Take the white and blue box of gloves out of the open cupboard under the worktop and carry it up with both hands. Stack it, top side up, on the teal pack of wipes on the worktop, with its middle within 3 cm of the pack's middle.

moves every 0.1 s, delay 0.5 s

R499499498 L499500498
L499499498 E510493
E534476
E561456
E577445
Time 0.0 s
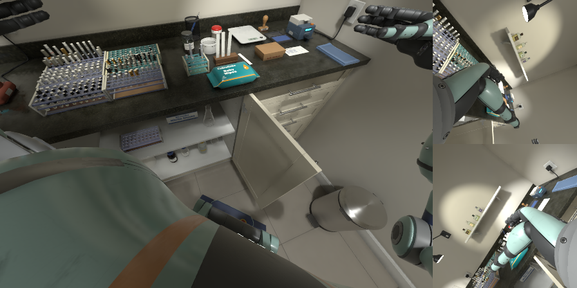C557 R576529339406496533533502594096t515488623i521606624m504606625r487607622e605590242 L419516325594489532531484406096t515512623i521394624m504394625r487393622e389598274 E525556

E569450
R499499499 E545468
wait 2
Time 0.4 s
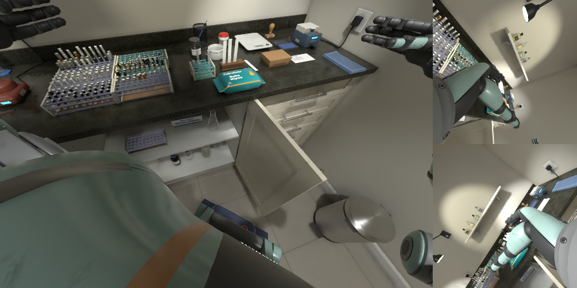C554 R583530333408496540540502592096t515488623i521606624m504606625r487607622e606591234 L425516329596489526524484404096t515512623i521394624m504394625r487393622e392599280 E529554

hold
hold
hold
hold
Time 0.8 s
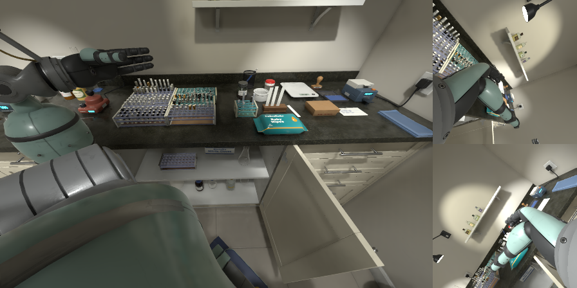C543 R607533304422496562562502578096t515488623i521606624m504606625r487607622e603595203 L454520342599489500498484401096t515512623i521394624m504394625r487393622e409603304 E544543

Re504495500
Re513487487
R499498498e520478477
R499498498e522473474
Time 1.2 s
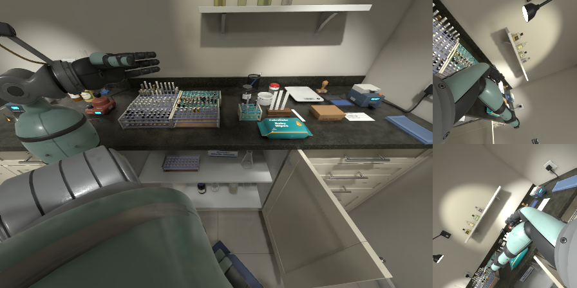C543 R608534303423496563563502577096t515488623i521606624m504606625r487607622e602595201 L455521343599489498497484401096t515512623i521394624m504394625r487393622e410604305 E545542

Re520471476
Re517471480
Re515470484
Re513471488
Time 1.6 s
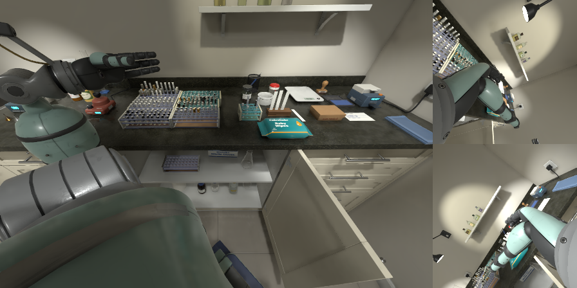C543 R608534303423496563563502577096t515488623i521606624m504606625r487607622e605593198 L455521343599489498497484401096t515512623i521394624m504394625r487393622e410603305 E545542

Re511473491
R498498498e509475494
Re508475497
R498498499500499499500e507477499
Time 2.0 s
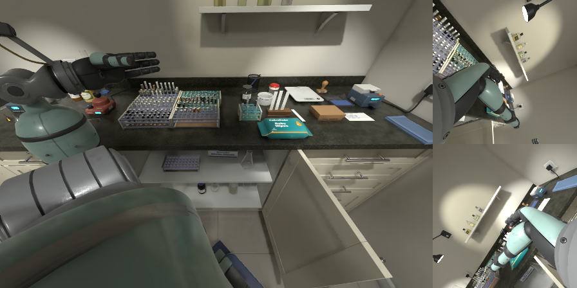C543 R608534303423496564563503577096t515488623i521606624m504606625r487607622e613581185 L455521343599489498497484401096t515512623i521394624m504394625r487393622e410604305 E545542

Re506479502
Re505481504
Re504483505
R498498499501500500500e503486505
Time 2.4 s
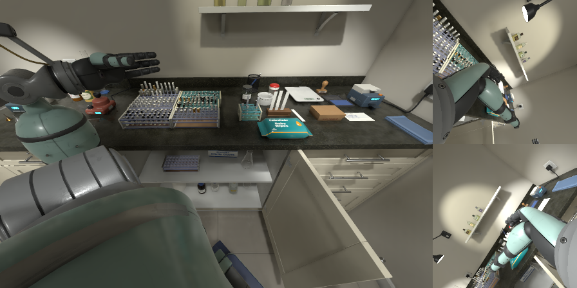C543 R608534303423496564564503577096t515488623i521606624m504606625r487607622e618568176 L455521343599489498497484401096t515512623i521394624m504394625r487393622e410604305 E545542

Re503487507
Re503488508
R498499499e502492507
Re502491507
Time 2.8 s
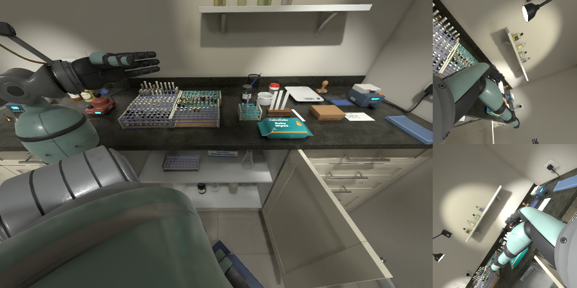C543 R609534303423496563563503577096t515488623i521606624m504606625r487607622e620557172 L455520343599489498497484401096t515512623i521394624m504394625r487393622e410603305 E545542

hold
Re502497509
hold
hold
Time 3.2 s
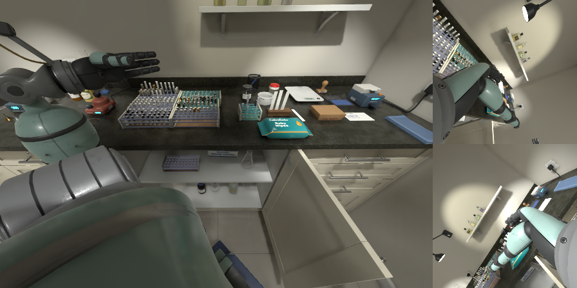C543 R608533303423496563563502577096t515488623i521606624m504606625r487607622e621549171 L455520343599489498497484401096t515512623i521394624m504394625r487393622e410603305 E545542

hold
hold
Rt514509502i501506498m500502500
Rt545536498i502518491m500514497r499507498
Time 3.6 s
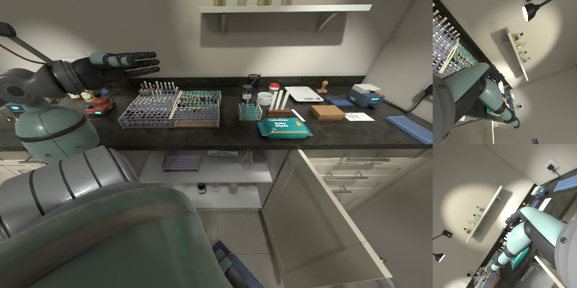C543 R608534303423496563563502577096t515488623i521606624m504606625r487607622e621545170 L455521343599489498497484401096t515512623i521394624m504394625r487393622e410603305 E545542

Rt560566481i504527484m500523494r498516493
Rt543587461i505531477m500535485r496531482
Rt504584453i504521483m500530483r496525484
Rt481557466r497521484
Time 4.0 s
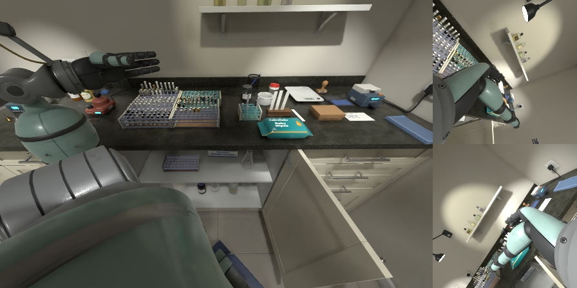C543 R608534303423496563563502577096t515488623i521606624m504606625r487607622e621545170 L455520343599489498497484401096t515512623i521394624m504394625r487393622e410603305 E545542

Ri500504495m501511490r498511490
Rt489508497i500503496
Rt494503499m500504496
Rm500502498 Lt500503499i500496498m500499499
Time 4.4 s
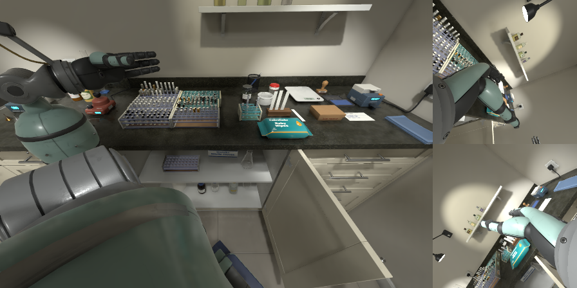C543 R608534303423496563563502577059t579562600i525635606m504636616r485630611e621545170 L455520343599489498497484401096t515512623i521394624m504394625r487393622e410603305 E545542

Lt499510495i500488494m500492496r500496498
Lt499517490i500481487m500484490r500492495
Lt501520486i500479485m500483488r500483488
Lt502515488i500486488m500484487r500481486
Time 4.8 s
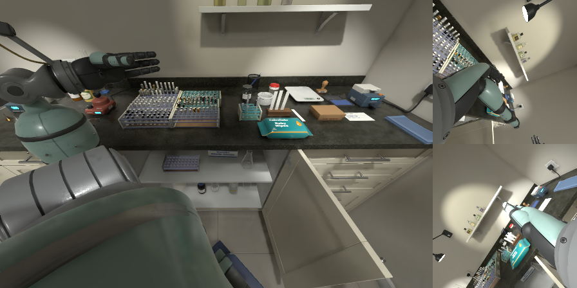C543 R608534303423496563563502577029t558603575i527642598m505652603r482645598e621545170 L455520343599489498497484401096t515512623i521394624m504394625r487393622e410603305 E545542

Lt500509492i500492492
Lt498503496m500494495r500492493
Lr500496497
R497500499500499501500 L500500499t500500499
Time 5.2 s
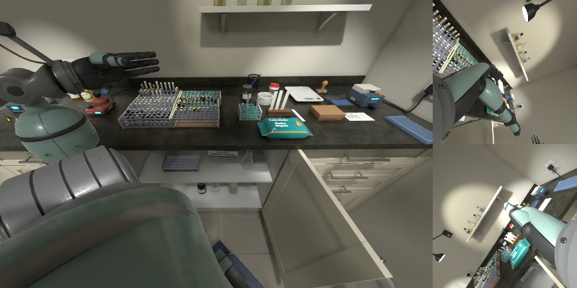C543 R608534303423496563563502577029t555604574i527643597m504654602r482645597e621545170 L455520343599489498497484401096t514525617i521382618m504383619r487388618e410603305 E545542

R486511503496493504500e502514518 L510501503500502504500
R472526507492485507500e503519529 L523503507499505509500
R458534506490480511500 L534509509498507512500
R448534502490479514500 L539514509498508513500
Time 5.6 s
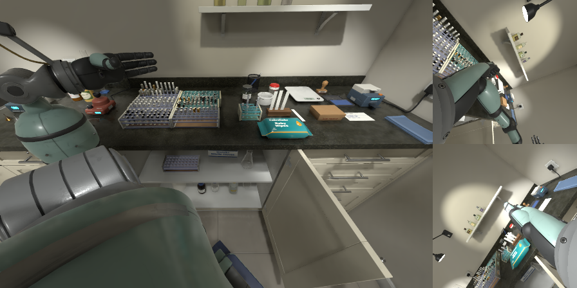C543 R608534303423496563563502577029t555604574i527643597m504654602r482645597e621545170 L455520343599489498497484401096t514536607i521371607m504371608r487371605e410603305 E545542

R443530495491481516500 L540518506498509513500
R440528489491483516500 L538521504498509512500
R440526485492485516500 L536524502498508510500
R439524485492486517500e495524514 L534527502497508509500
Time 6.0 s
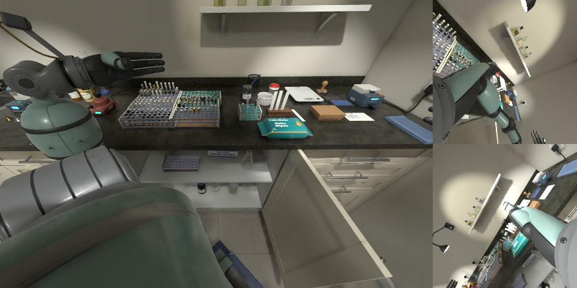C543 R601540304415494552551512585029t555604574i527643597m504654602r482645597e622548174 L462522345600498494493483402096t515536606i521371607m504370608r487369604e408601307 E545542

R439525484492488517500 L533530502496509509500
R439525484491489517500 L532532502496509508500
R440528484491490518500 L532535500496508506500
R441530485490491518500 L532537498496508505500
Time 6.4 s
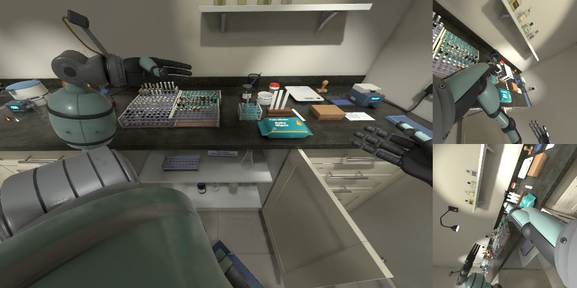C543 R577552301407479530522533592029t555604574i527643597m504654602r482645597e621556179 L479531347597515480484478404096t515536606i521371607m504370608r487369604e405596310 E545542

R444536486489491518500 L533541495497508505500
R448541489489492518500e476544514 L534544491498508504500
R456548492488492517500 L535547483499509503500
R466555496487493515500 L534547476501510502500
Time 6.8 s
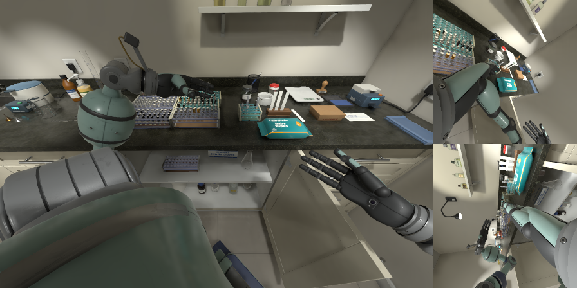C543 R551563294411458518496546589029t555604574i527643597m504654602r482645597e619568182 L493545348591525467475471408096t515536606i521371607m504370608r487369604e404594311 E545542

R479561497487494512500 L531547470503510503500
R489563496488494509500e481523507 L526548468504509504500
R497562492490494506500e487514506 L516552474505507506500
R501558488491494504500 L505558483505506509500
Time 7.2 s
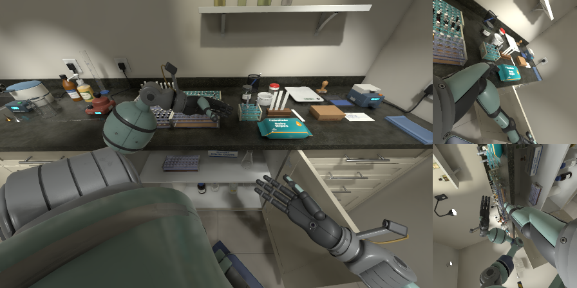C543 R529578289423438516472555579029t555604574i527643597m504654602r482645597e610586187 L508563345584529455465465413096t515536606i521371607m504370608r487369604e404596310 E545542

R502548484493495503500 L494560492504504512500
R501538482495495502500 L487560498503502513500
R500528482497496501500 L483554502502501512500
R499520484498497500500 L482546504501500510500
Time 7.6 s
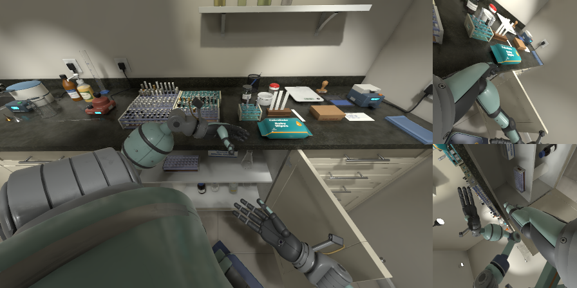C543 R522603288433429521455561565029t555604574i527643597m504654602r482645597e600600188 L520583332576535445455466417096t515536606i521371607m504370608r487369604e406600306 E545542

R499511490 L487528504501500507500
hold
hold
hold
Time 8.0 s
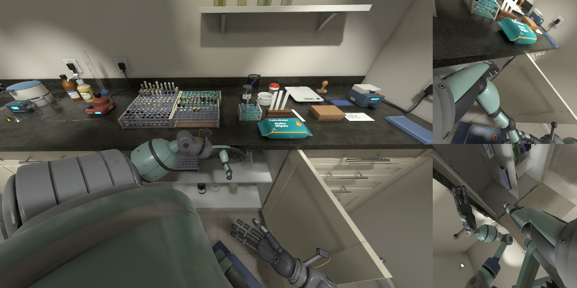C543 R522622281435428523448565555029t555604574i527643597m504654602r482645597e595604187 L517609329566549443456463418096t515536606i521371607m504370608r487369604e403601299 E545542

hold
L499499499
R498499499
L498499498
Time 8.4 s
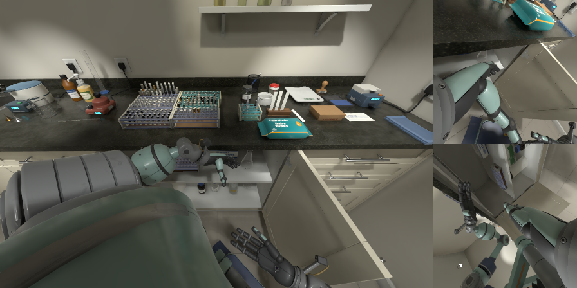C543 R522626278434428522447565554029t555604574i527643597m504654602r482645597e594605185 L513619331561555443459461418096t515536606i521371607m504370608r487369604e400600297 E545542

hold
R499499499
L499499499
hold
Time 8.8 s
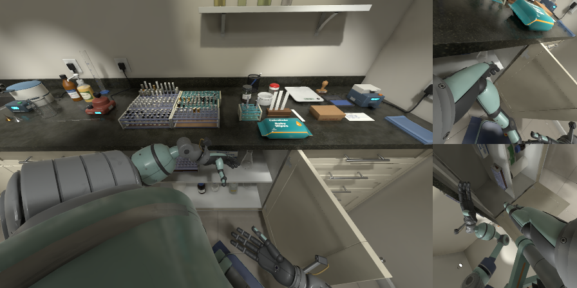C543 R522626278434428522447565554029t555604574i527643597m504654602r482645597e594605185 L513619331561555444459461418096t515536606i521371607m504370608r487369604e400600297 E545542

L499500499
R499503499e503502507 L498503499e509509506
R499509499e503508507 L498508499e509515506
R499514499e501515506 L499514499e508519508
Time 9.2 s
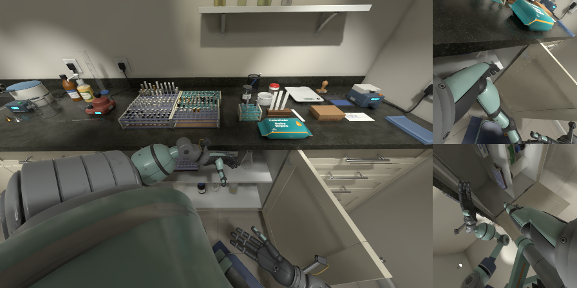C543 R522626278434428522447565554029t555604574i527643597m504654602r482645597e594605185 L513619331561555444459461417096t515536606i521371607m504370608r487369604e400600297 E545542

R499518499e500519504 L499518500e507521509
R499522499e499522505 L499522500e507523508
R499526499e498524506 L499525499e507525506
R499524499e498523505 L499524499e507525506
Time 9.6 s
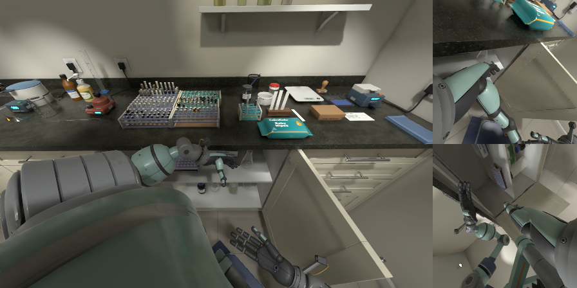C543 R522626278434428522447565554029t555604574i527643597m504654602r482645597e595604186 L513619331561555444459461417096t515536606i521371607m504370608r487369604e400600297 E545542

R500521499e499522505 L499522499e507524507
R500520500e500521505 L499520499e507523507
R500519500e500520505 L499519499e506523508
R499519499e500521504 L499519499e506523507
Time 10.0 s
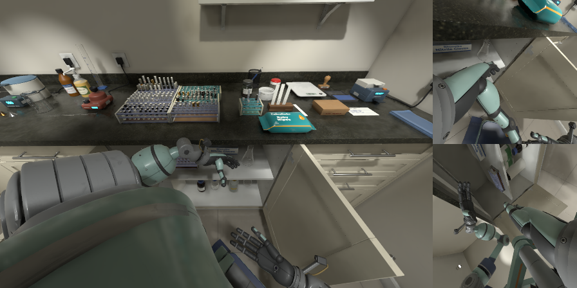C543 R522627278434428522447565554029t555604574i527643597m504654602r482645597e595605186 L513620331561555444459461417096t515536606i521371607m504370608r487369604e401601296 E545542

R499519499e501520504 L499519499e506523508
R499520499e500521504 L499520499e506523507
R500519500e500521504 L499519499e506523507
R499521499e499521504 L498520499e506523507
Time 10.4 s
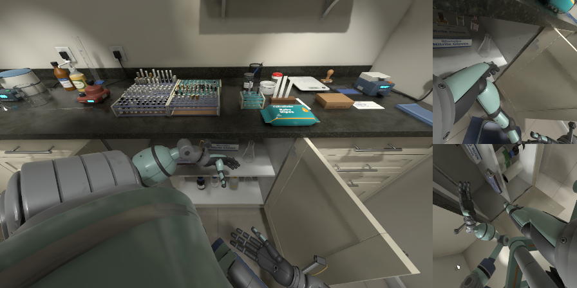C543 R522628278434428522447565554029t555604574i527643597m504654602r482645597e594604186 L513621331562555444459461417096t515536606i521371607m504370608r487369604e401600296 E545542

R499520499e500521505 L498520499e506523507
R499520499e500521504 L499521500e506524507
R500520500e500522504 L499521500e507524507
R499521499e499522504 L499521499e506524507
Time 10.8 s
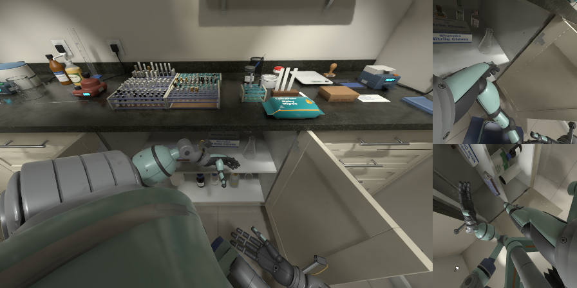C543 R522627278434428522447565554029t555604574i527643597m504654602r482645597e594604186 L514621331562555444459461417096t515536606i521371607m504370608r487369604e401600296 E545542

R499521499e500522504 L499520499e506523507
R499520499e500521504 L499520499e506523507
R500520500e500521504 L499520499e506523506
R500520500e500521504 L499520499e506523506
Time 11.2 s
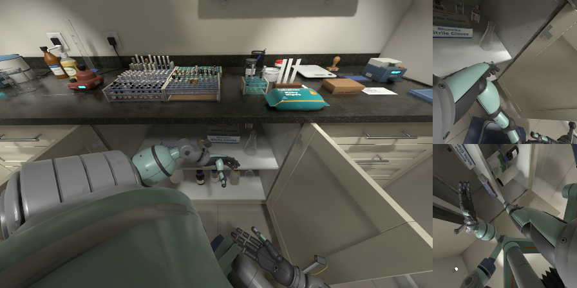C543 R522627278434428522447565554029t555604574i527643597m504654602r482645597e595604186 L514621331562555444459461417096t515536606i521371607m504370608r487369604e401600296 E545542

R499520499e500521504 L499520499e506523507
R499520499e500522504 L499520500e506523507
R499519499e500521503 L499519500e506523507
R500516500e502520503 L499515499e505522508
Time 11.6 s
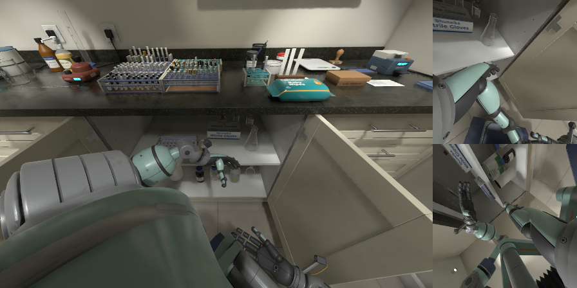C543 R522627278434428522447565554029t555604574i527643597m504654602r482645597e595604187 L514621331561555444459461418096t515536606i521371607m504370608r487369604e401600297 E545542

R500510499e502515503 L499510499e505517508
R499504499e501508503 L499505499e505510507
hold
hold
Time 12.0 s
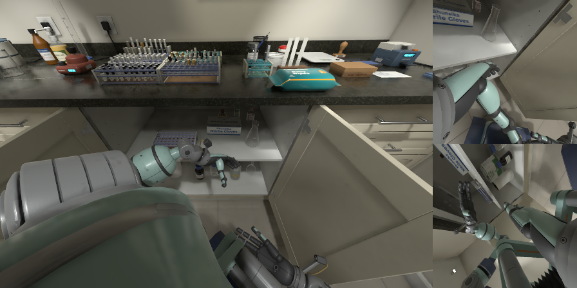C543 R523627278434428522447565554029t555604574i527643597m504654602r482645597e595604187 L514621331561555443459461418096t515536606i521371607m504370608r487369604e402600297 E545542

hold
hold
L497495517502499499500
L495491536505498499500
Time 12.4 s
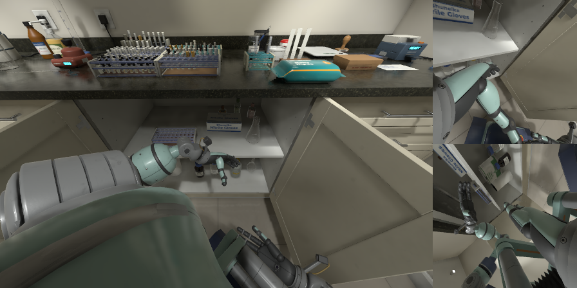C543 R523625278434428522447565554029t555604574i527643597m504654602r482645597e596604186 L514618331562555444459461417096t515536606i521371607m504370608r487369604e402601298 E545542

L493489548508498499500
L492490550508498500500
L491491550508497500500
L491492550509496499500
L491494550509496499500
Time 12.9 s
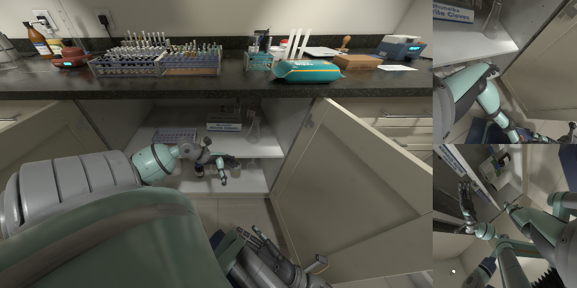C543 R523625278434428522447565554029t555604574i527643597m504654602r482645597e596604187 L514618333562555444460462417096t515536606i521371607m504370608r487369604e402601299 E545542

L490495551509496500500
L489497551509496500500
L489498551508496500500
L489498550508495500500
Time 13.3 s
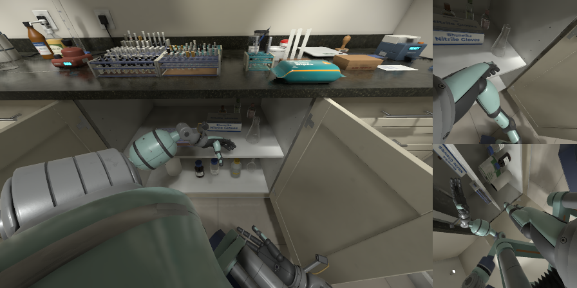C543 R522626278434428522447565554029t555604574i527643597m504654602r482645597e596604186 L511614355564561453462471412096t515536606i521371607m504370608r487369604e404597307 E545542

L488499550508495500500
L487501550507494500500
L486501551506494501500
L486501550506494501500
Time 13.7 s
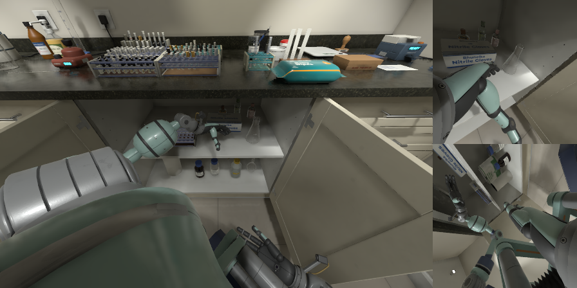C543 R522626278434428522447565554029t555604574i527643597m504654602r482645597e596604186 L507613377566566464467483407096t515536606i521371607m504370608r487369604e407595314 E545542

L485501549505493501500
L484503548504493502500
L483504548503493503500
L483504546502492503500
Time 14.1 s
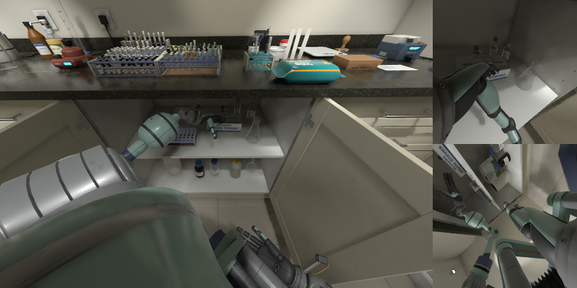C543 R522626278434428522447565554029t555604574i527643597m504654602r482645597e596604186 L503613399568569476473493404096t515536606i521371607m504370608r487369604e413593322 E545542

L484504542501492502500
L486503536500493502500
L488503529500494503500
L492501515
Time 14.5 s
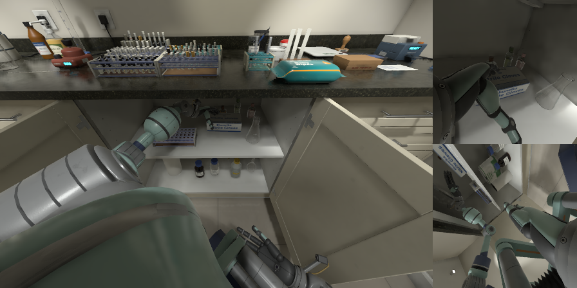C543 R522626278434428522447565554029t555604574i527643597m504654602r482645597e596604186 L497614421569571486481499402096t515536606i521371607m504370608r487369604e421590330 E545542

L497500504
hold
hold
hold
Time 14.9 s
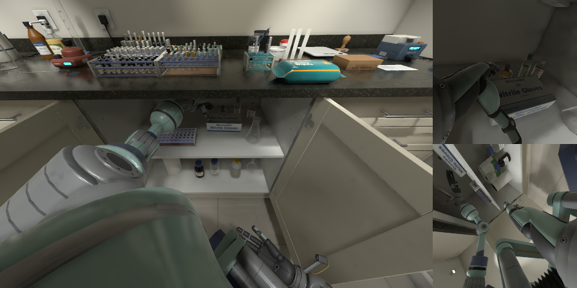C543 R522626278434428522447565554029t555604574i527643597m504654602r482645597e596604186 L490616440567574494491500400096t515536606i521371607m504370608r487369604e432584339 E545542

hold
L505504498
L510509500
L510513499
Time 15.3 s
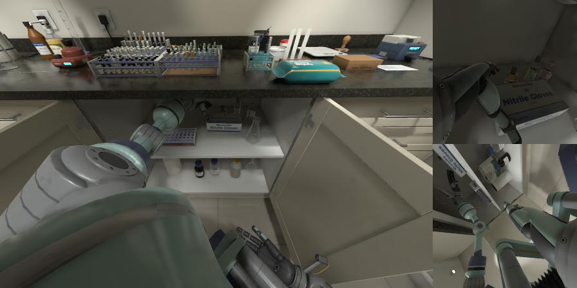C543 R522626278434428522447565554029t555604574i527643597m504654602r482645597e596604186 L489616445566575496494500400096t515536606i521371607m504370608r487369604e436581341 E545542

L506514498
L503515496
L501513496
L500508496
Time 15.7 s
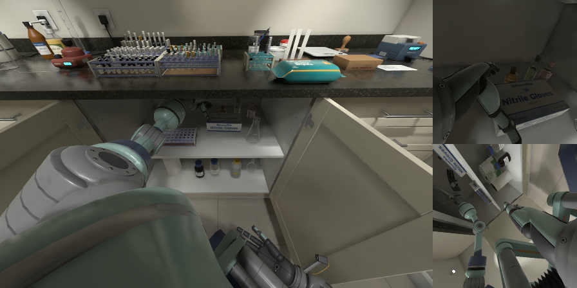C543 R523626278434428522447565554029t555604574i527643597m504654602r482645597e596604187 L490618445566575496494500400096t515536606i521371607m504370608r487369604e436582341 E545542

hold
hold
hold
Lt500497503i500503503m500503503r500504503
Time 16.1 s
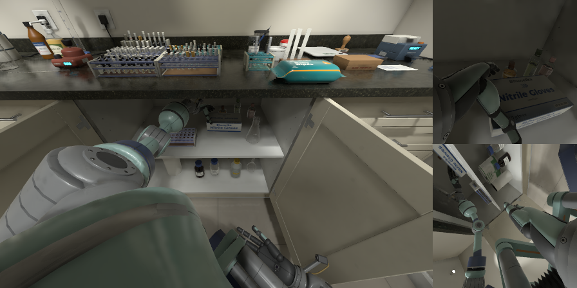C543 R522626278434428522447565554029t555604574i527643597m504654602r482645597e596604186 L493624445566575496494500400096t515536606i521371607m504370608r487369604e441583342 E545542

Lt500496505i500505504m500505504r500506505
Li500504504m500504504
Lt500497503i500504504m500504504r500505504
Lt500497503i500504504m500504504r500505504
Li500505504m500505504r500505504
